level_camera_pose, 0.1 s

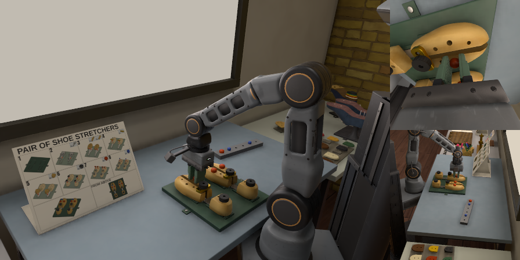R 34 537 865, 0 100 0, -67 0 74, 19. Base. Camera 600, 2 40 92, 100 -5 0
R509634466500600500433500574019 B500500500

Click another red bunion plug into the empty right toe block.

R509635466500600500433500575010
